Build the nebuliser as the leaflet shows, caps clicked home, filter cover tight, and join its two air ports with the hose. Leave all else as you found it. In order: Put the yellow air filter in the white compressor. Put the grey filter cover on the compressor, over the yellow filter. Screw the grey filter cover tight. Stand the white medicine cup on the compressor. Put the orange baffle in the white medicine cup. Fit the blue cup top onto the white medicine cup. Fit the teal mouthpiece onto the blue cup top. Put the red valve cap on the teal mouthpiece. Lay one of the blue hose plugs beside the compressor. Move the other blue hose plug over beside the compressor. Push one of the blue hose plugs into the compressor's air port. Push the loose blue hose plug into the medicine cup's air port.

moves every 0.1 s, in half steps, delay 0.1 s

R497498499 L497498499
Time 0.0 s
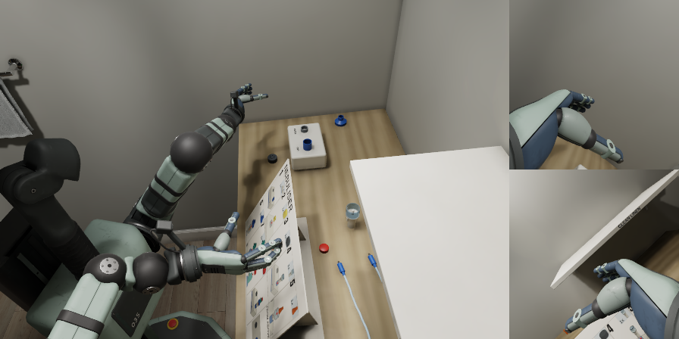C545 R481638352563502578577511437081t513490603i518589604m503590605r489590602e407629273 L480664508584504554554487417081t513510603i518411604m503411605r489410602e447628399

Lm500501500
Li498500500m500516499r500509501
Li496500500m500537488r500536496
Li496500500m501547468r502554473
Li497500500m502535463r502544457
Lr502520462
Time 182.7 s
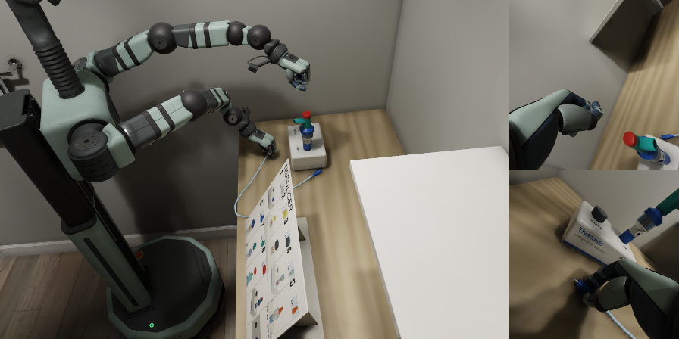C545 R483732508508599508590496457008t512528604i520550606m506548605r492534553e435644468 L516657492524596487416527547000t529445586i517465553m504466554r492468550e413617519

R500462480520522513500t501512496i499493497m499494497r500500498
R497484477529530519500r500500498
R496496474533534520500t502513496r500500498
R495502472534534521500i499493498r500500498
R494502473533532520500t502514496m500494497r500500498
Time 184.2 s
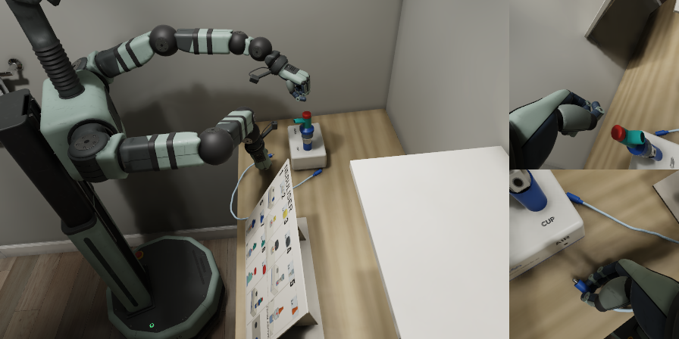C545 R480727493503563577521575438007t512529604i520550605m506548605r492536547e455644418 L516668492524596487416527547000t529445586i517465553m504466554r492468550e414620520

R524502484524524515500 L493552501
R539498491516514509500 L495528502
R542498498
R530498502
R510498502
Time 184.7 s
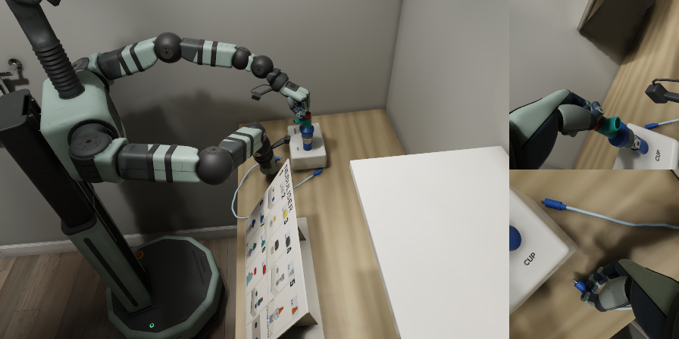C545 R489727490510549587502587451007t512529604i520550605m506548605r492536547e454648410 L515681491524596487416527547000t529445586i517465553m504466554r492468550e415625520

L493496501
hold
hold
R497498501500502500500
hold
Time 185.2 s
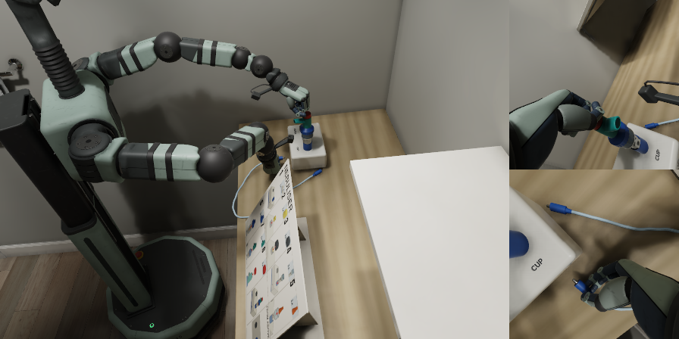C545 R489727490510549586502587450007t512529604i520550605m506548605r492536547e454648410 L515681491524596487416527547000t529445586i517465553m504466554r492468550e415625520

L495498502
hold
hold
R502498501500504500500 L495504502
R507498503498508499500 L496512500
R511500505 L496520500
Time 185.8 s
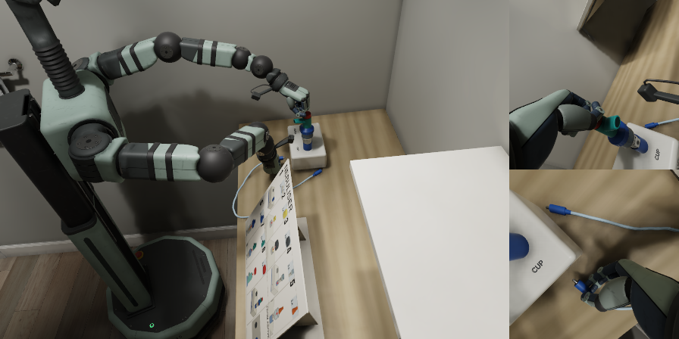C545 R490727490513549586500587450007t512529604i520550605m506548605r492536547e454648411 L515682492524596487416527547000t529445586i517465553m504466554r492468550e415625520

R512498503 L496522500
R509498499500502500500 L495522502
R506498501 L494520499
R506500501 L491526501
R506500501 L493532501
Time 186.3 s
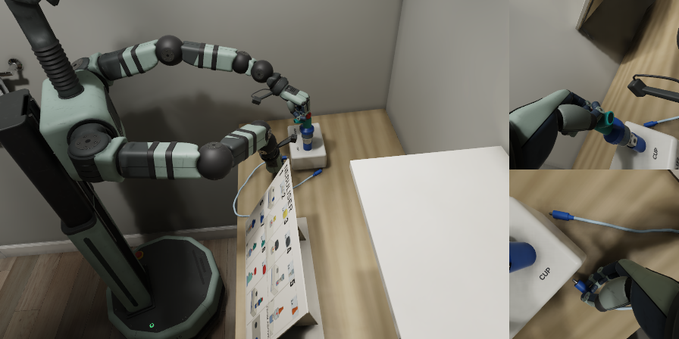C545 R493727490515550586500587450007t512529604i520550605m506548605r492536547e454648412 L515685492526596487417529547000t529445586i517465553m504466554r492468550e416628520

R508500501 L495534502m501500500
R508500501 L494536499
R508500501 L494536499499500506500
R508500501
hold
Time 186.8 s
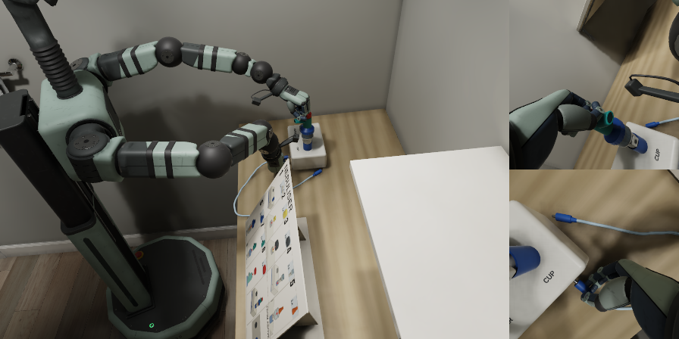C545 R495727490515550586500586450007t512529604i520550606m506548605r492536547e454648414 L516685492528595486417531547000t529445586i517465553m505466553r492468550e416629520

R506500502 L491536501m500501501
hold
hold
R502498501
R497498501e497504492
R497496501e500506496
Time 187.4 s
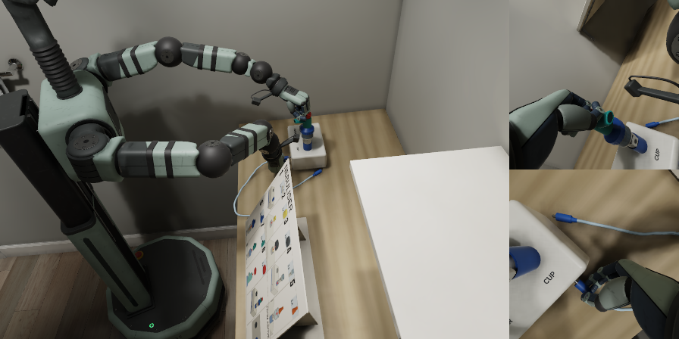C545 R495727490515550585500586450007t512529604i519550606m506548605r492536547e454648414 L516685492528595486417531547000t529445586i517465553m505466553r492468550e416629520

hold
R502498501
R506500502 Lm499501501
R506502501
R508500501t502518493m499493497
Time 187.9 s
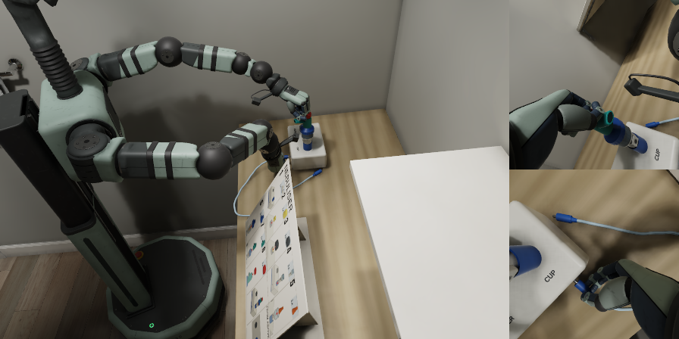C545 R494726490515550586500586450007t512529604i520550606m506548605r492536547e454649414 L516685492528595487417531547000t529445586i517465553m504466554r492468550e416629520

R508500501
hold
hold
R502500501 Lm500500501
R496500500
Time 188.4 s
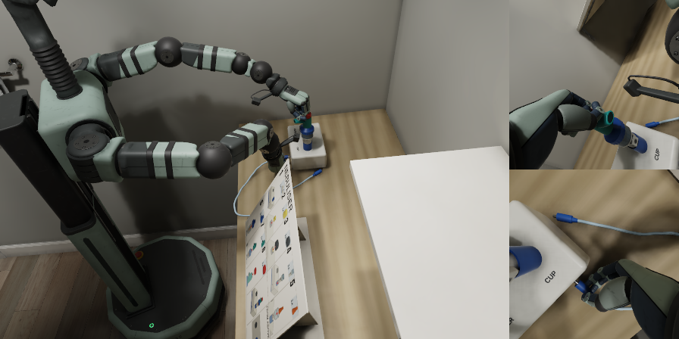C545 R495727490514550586500586450007t511529604i519550606m505548605r492536547e454649414 L516685492528595487417531547000t529445586i517465553m504467554r492468550e416629520

R496502500 Lm501500500
R496504500
hold
R500504500
R504504502
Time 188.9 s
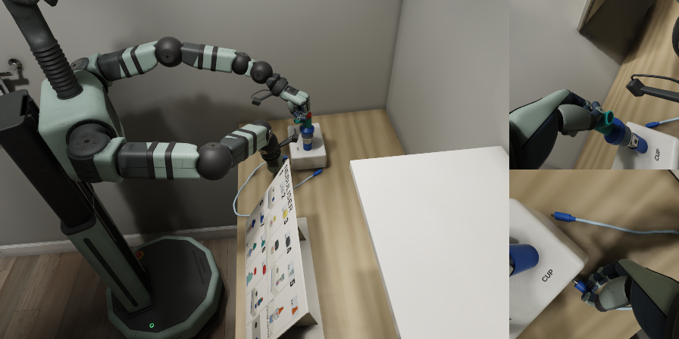C545 R494727490515550586500587450007t511529604i520550606m505548605r492536547e454649413 L516685492528595487417531547000t529445586i517465553m505466553r492468550e416629520

R506502502 Lm500501501
R506500501
R506500501
hold
hold
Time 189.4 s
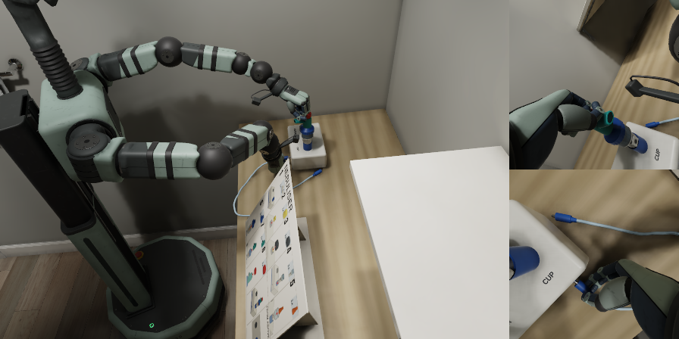C545 R495727490515550586500586450007t511529604i520550606m505548605r492536547e454650414 L516685492528595486417531547000t529445586i517465553m505466554r492468550e416629520

R501500503t503520492i499489496m499490495
R497500501t504522491i498488495
R496498500m499489495
R497496501
Lm500500501
